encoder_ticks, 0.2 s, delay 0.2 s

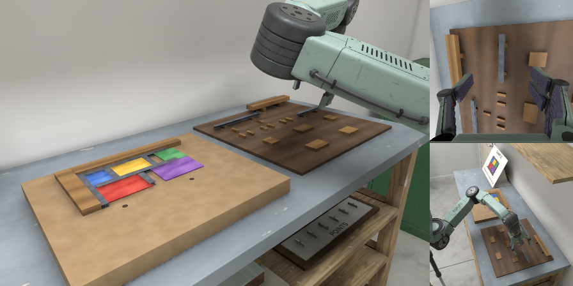R joints -39 110 76 111 83 83 14, 709 -182 82, 33 -12 -94, -94 -3 -33, 94. Torso joints 597. Base. Camera 174 593 313, 73 -57 -39, -62 -78 -3
1601,3301,2914,3313,2992,2994,2207,94,597,0,0,2048

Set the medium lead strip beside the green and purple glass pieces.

1662,3292,2953,3211,2935,3049,2262,47,597,0,0,2048
